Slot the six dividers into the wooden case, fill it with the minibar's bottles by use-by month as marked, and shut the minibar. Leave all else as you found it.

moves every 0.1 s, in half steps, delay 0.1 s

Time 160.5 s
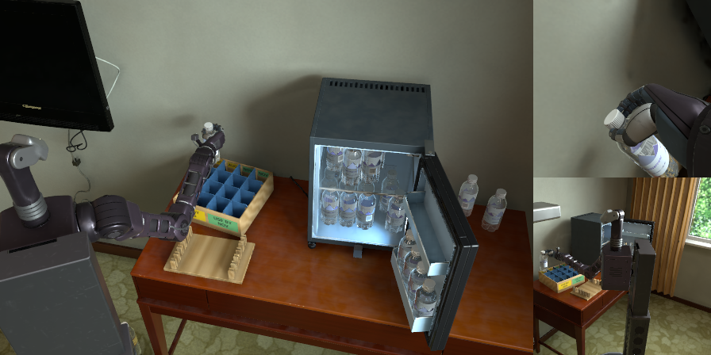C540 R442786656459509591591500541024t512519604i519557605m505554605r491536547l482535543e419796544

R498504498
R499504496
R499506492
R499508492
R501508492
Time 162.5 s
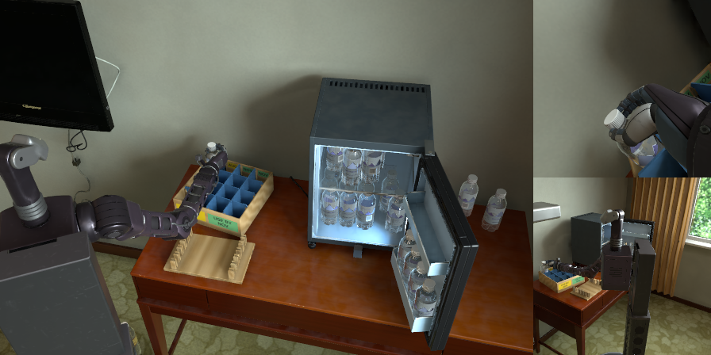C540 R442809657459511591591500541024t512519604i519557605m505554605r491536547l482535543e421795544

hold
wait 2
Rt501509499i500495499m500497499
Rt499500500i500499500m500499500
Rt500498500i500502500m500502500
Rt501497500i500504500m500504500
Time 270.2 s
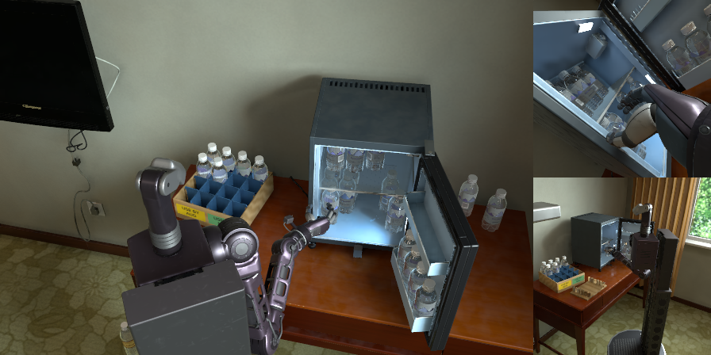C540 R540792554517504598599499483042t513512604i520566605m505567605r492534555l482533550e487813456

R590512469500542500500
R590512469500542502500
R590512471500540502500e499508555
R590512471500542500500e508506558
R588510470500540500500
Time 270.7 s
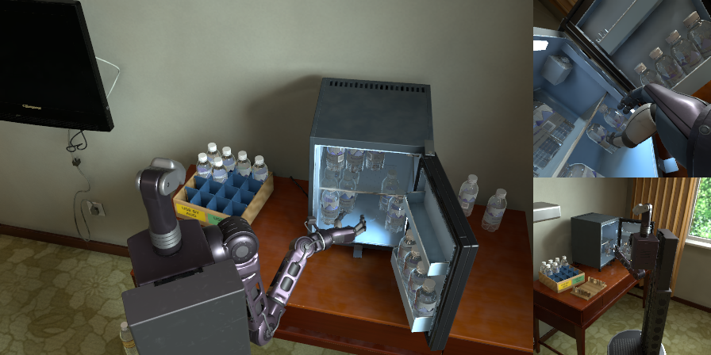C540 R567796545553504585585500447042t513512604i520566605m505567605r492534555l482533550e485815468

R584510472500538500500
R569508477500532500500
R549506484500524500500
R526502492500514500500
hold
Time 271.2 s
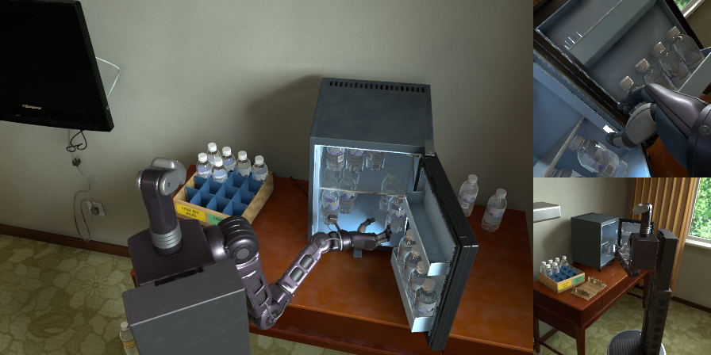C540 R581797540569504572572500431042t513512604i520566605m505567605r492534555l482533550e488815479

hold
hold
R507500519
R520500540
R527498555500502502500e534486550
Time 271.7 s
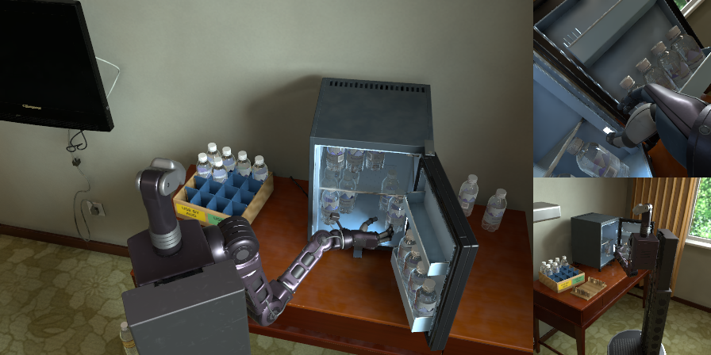C540 R583797544569504572572500430042t513512604i520566605m505567605r492534555l482533550e490814484

R530498562
R531498566498502500500
R531500566498502500500
R531498566
R532498562500500502500
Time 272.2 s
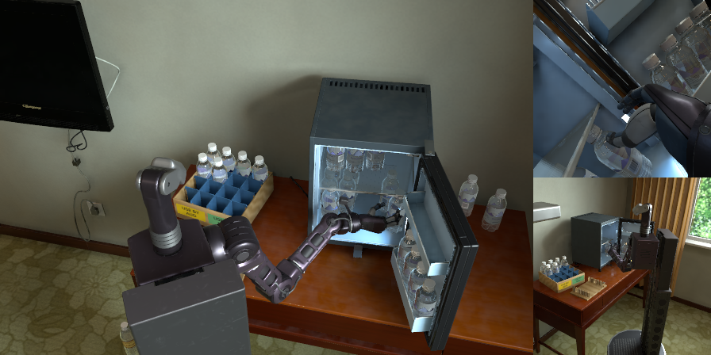C540 R592798561571505570570500429042t513512604i520566605m505567605r492534555l482533550e499808500

R530498552
R528498541
R525498533
R522500526
R512500514
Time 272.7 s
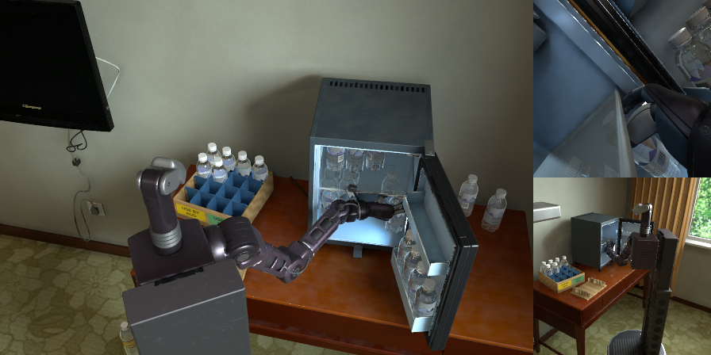C540 R600798572571505570571500429042t513512604i520566605m505567605r492534555l482533550e506801509

hold
R498496498
hold
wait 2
Rt500505500i500495500m500495500
hold
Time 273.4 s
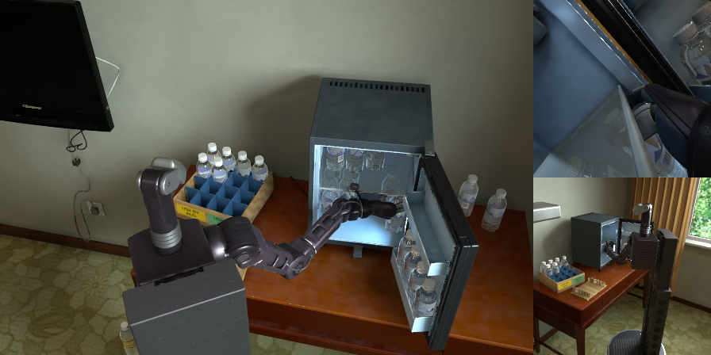C540 R600798572571506571571500429042t513512604i520566605m505567605r492534555l482533550e507801510

Rt500505500i500496500m500495500
Rt500504500i500496500m500495500
Rt500504500i500496500m500495500
Rt500499500i500496500m500495500
Ri500496500m500495500
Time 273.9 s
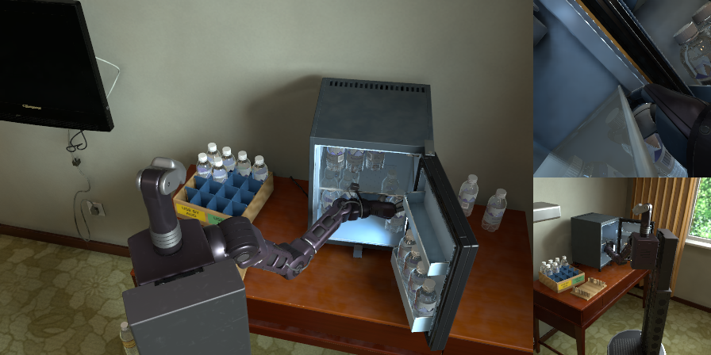C540 R600798572571506571571500429028t513518605i520559605m505558605r492534555l482533550e507801510

Ri500501500m500495500
Rt500507499i500499500m500499499
Rt501513498i500497499m500498499r500500498l500500498
R496498497t501515497i500495499m500497498l501500498
R490494488t501514497i499494498m500494497r500500498l501500498
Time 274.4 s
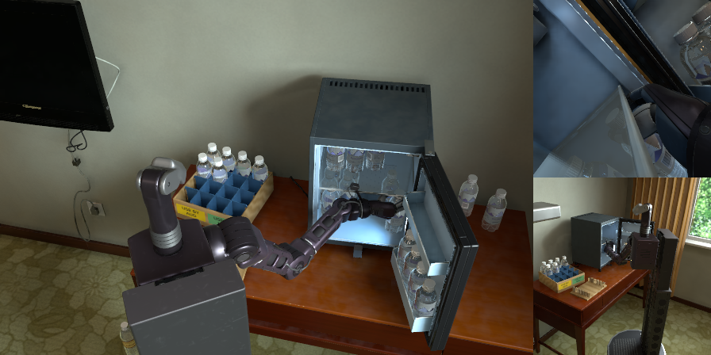C540 R600798572571506571571500429025t513519604i520558605m505556605r492534554l482533549e507801510

R480490474t501512497i499493498r500500498l501500498
R469490458t501513497i499492498m500493498r500500498
R462492447r500500498l500500498
R461492443t502515497m500493498r500500498l500500498
R462494439t504517496i499491498m500492497r500500498e470530448
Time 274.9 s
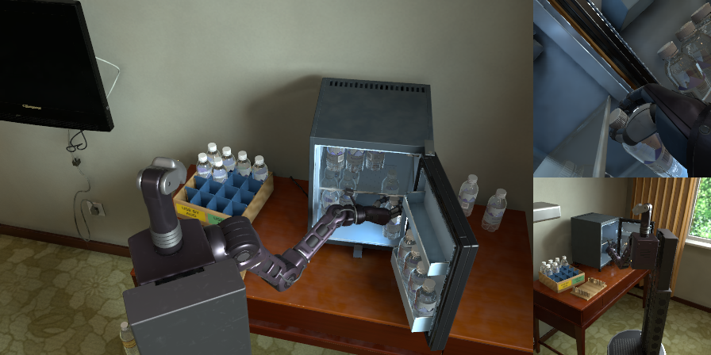C540 R593796562571506571571500429024t511519604i520557605m505555605r492534551l482533546e499808501

R463496431t504519495i499490498m499491497r500500498l500500498e472528440
R464496423498502500500r500500498e470526436
R461490416498504502500r500501498l500501499e467520434
R455480415495508503500l500501499e465516441
R451454427497520504500e461510477
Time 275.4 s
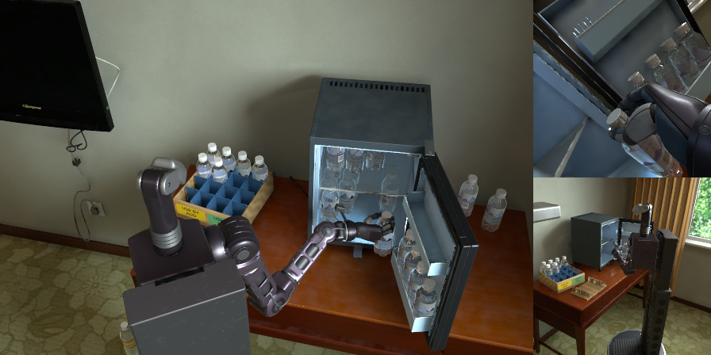C540 R582794540573510567568500426023t512520604i519557605m504555605r492535548l482534544e490814485

R447432442498532502500e460504522
R445418454500538500500e463498551
R444416458500540498500t505519494r499501499l500501499
R448416459500540498500
R446416458500540498500e468480582
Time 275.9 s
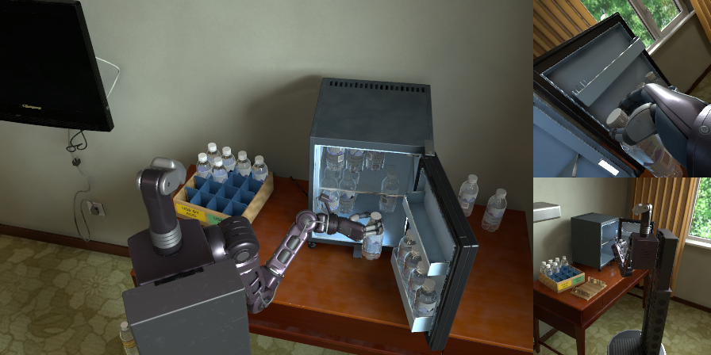C540 R569774526591510540540500409023t513520604i519557605m504555605r491536547l482535543e480814495

R446416458502540498500e460470593
R446416458502540498500e454456602
R448416459500540500500e463450597
R448416459500538500500e470444594
R448414457500540498500e484444584
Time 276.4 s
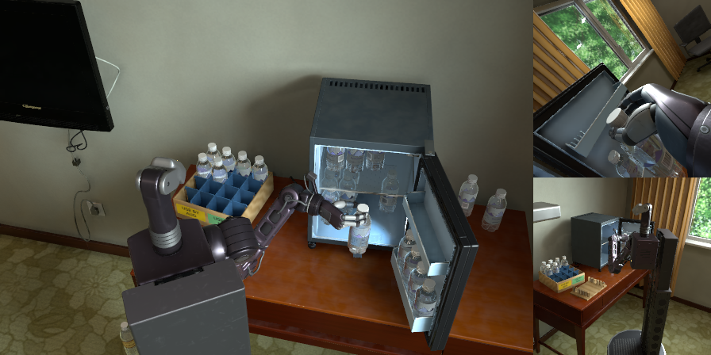C540 R556753515599510508508500400023t513520604i519557605m504555605r491536547l482535543e470803518

R448414457500540498500e498444573
R450416459500540498500e496436570
R450414457500540498500e503434567
R448412457498540498500e519438558
R448414457498540498500t503518496m500491496r500501500
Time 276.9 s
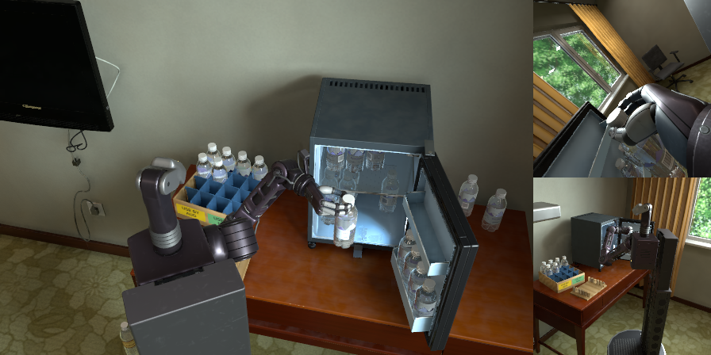C540 R543732502596510474474500404023t513520604i519557605m504555605r491536547l482535543e470787536

R450414457500540498500e535442546
R451414455500540498500e524424549
R452414457498538498500e525424543
R454420460498536498500e537434533
R463434467498530500500
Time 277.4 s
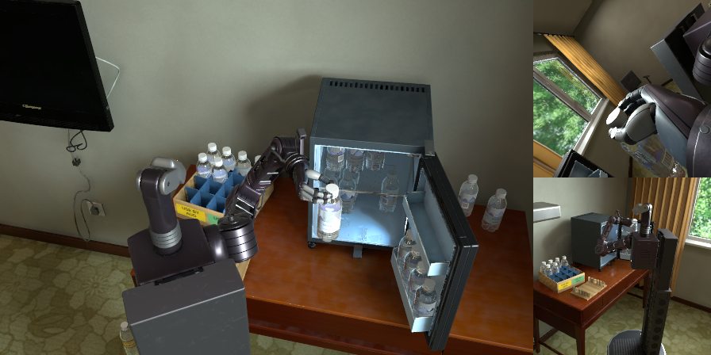C540 R532714492584510447446500416023t512520605i519557605m505555605r491536547l482535543e477770547

R474452475498522500500
R484472485498512498500
hold
hold
hold
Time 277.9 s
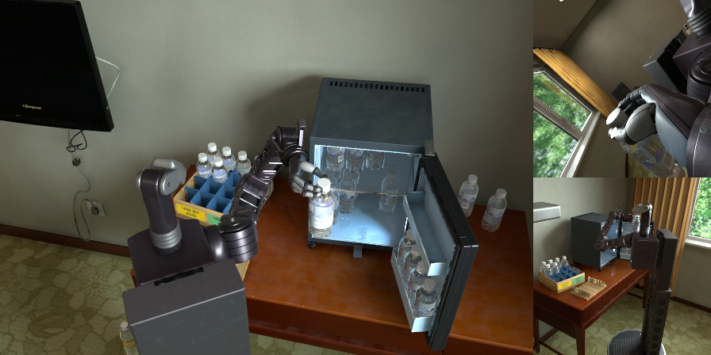C540 R528708488578510438438500421023t512520605i519557605m505555605r491536547l482535543e481765548

hold
hold
R498496498
hold
hold
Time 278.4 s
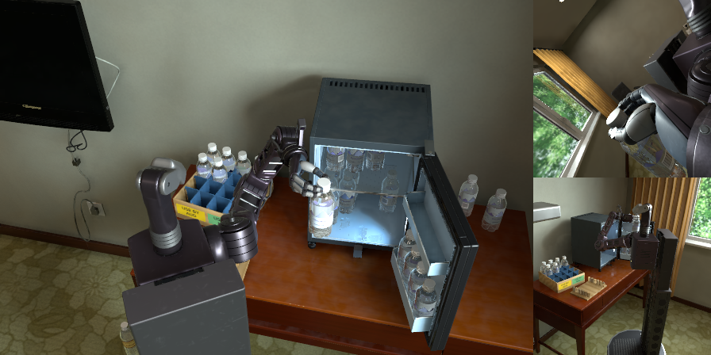C540 R528708489578509438438500421023t512520605i519557605m505554605r491536547l482535543e482765548

hold
R492506511500492500500
R485514526500482500500
R478520545502472498500
R474526557502466498500e423530485
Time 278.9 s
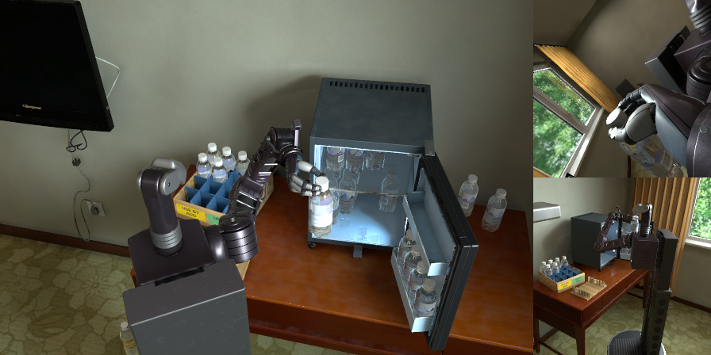C540 R526711496586509451450501413023t512520605i519557605m505555605r491536547l482535543e474769547

R474530560500464498500e419534478
R474530560500462498500
R476530561502462498500
R477530563502462500500
R476530561502462500500e461538465
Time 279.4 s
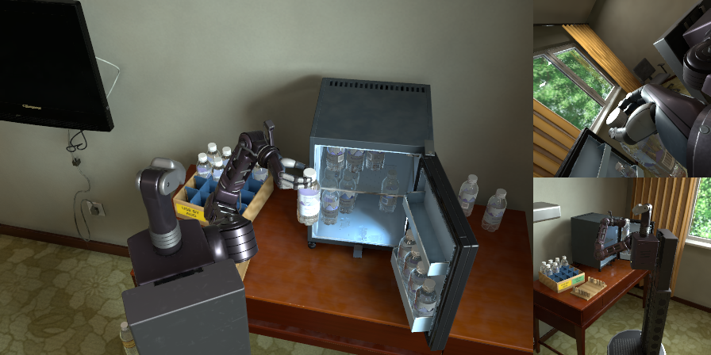C540 R521719512597508479479501402023t512520605i519557605m505554605r491536547l482535543e456778540

R476530559502462498500e476542463
R478530561500460498500e470536460
R478530561500460498500e460528461
R476530561502462498500e460524461
R476530561502462500500e468524464
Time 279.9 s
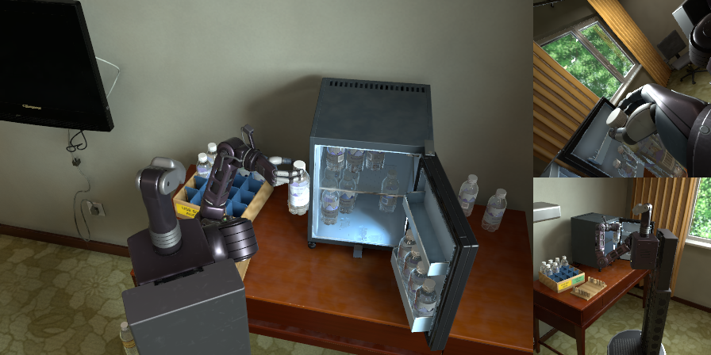C540 R514728531598506517517503401023t512520605i519557605m505554605r491536547l482535543e447787529

R478530561500462500500
R479530561500462498500
R479528561500460498500e493528466
R478528559500460498500e503528468
R472530556502460498500e506528466
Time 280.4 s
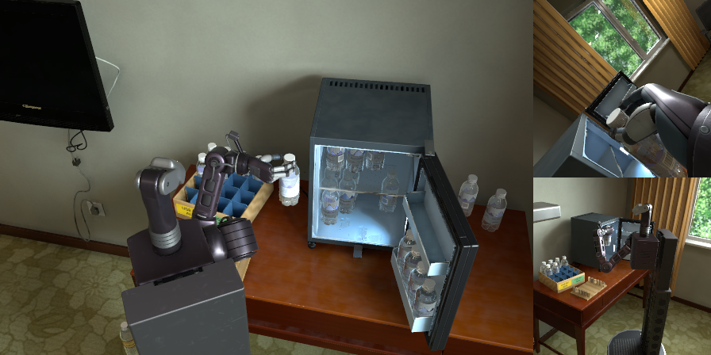C540 R509736547588505546546502411023t512520605i519557605m505554605r491536547l482535543e444794520

R467530551502462498500e504528466
R458530546500462500500e502528464
R450530542500462500500e503528460
R447528540500462498500t504519495i499490497m500492497e507526461
R447528540500460498500e513528462
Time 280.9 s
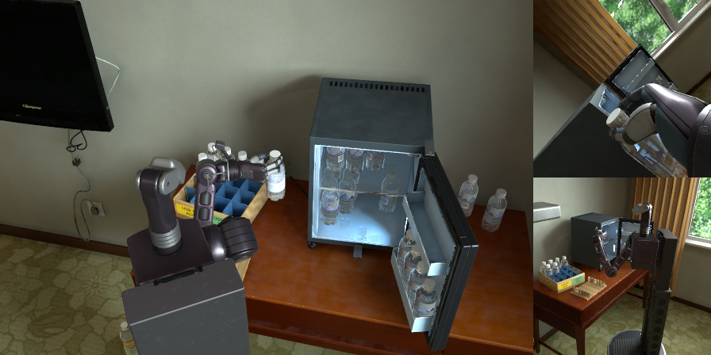C540 R496745562565503576576502435023t512520605i519557605m505554605r491536547l482535543e445801511

R447530540500460498500e520528467
R447530540502460498500e525526472
R447530540502462498500e531524475
R449528540500462498500e538522480
R446530542500460498500e545520485
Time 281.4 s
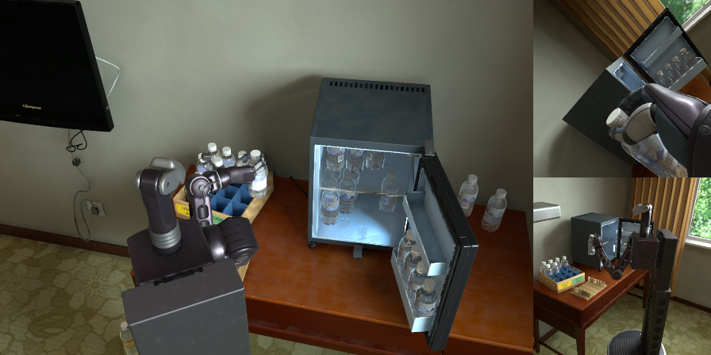C540 R482753574536502593593501464023t512520605i519557605m505554605r491536547l482535543e452807503

R448530542500460498500e550518492
R448530542500460498500e553514497
R448528542500462498500e545510495
R448528542500462498500e526508488
R448528542500460498500e520508489
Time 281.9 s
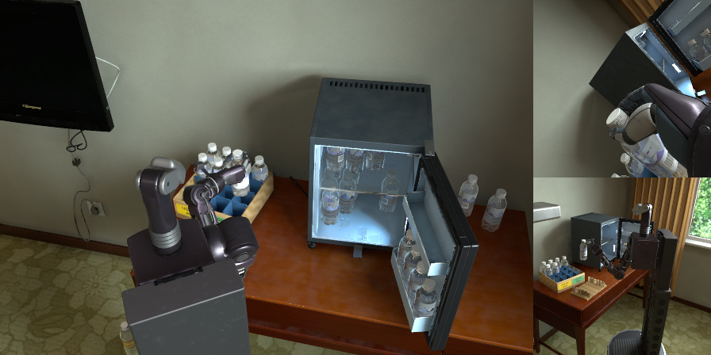C540 R468762586502501600600499498023t513520605i519556605m505554605r491536547l482535543e463811501

R448530542500460498500e535506498
R448528544502460498500e547504508
R450528544502462498500e552498515
R450528544500462498500e552496519
R450528544500460498500e547492522
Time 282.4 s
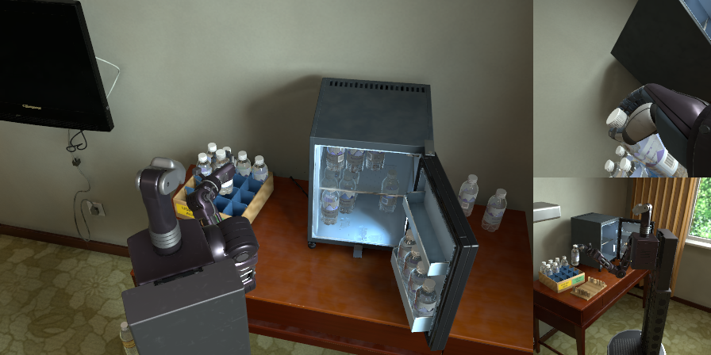C540 R453770598468500595595498532023t513520605i519556605m505554605r491536547l482535543e474811503

R450528544500460498500e541492523
R450528546500462498500e536488526
R449526548502462498500
R447526548502460498500
R449526548503464496500
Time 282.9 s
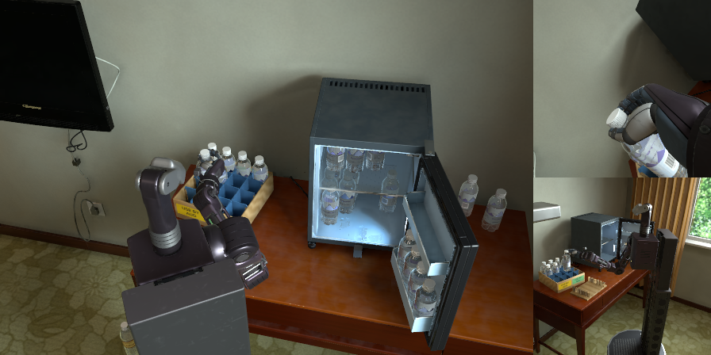C540 R440778608440500580580497560023t513520605i519556605m505554605r491536547l482535543e482808510

R455522553500474498500
R460516556500486498500e484476544
R465512553
R472508546502498500500
R480504537
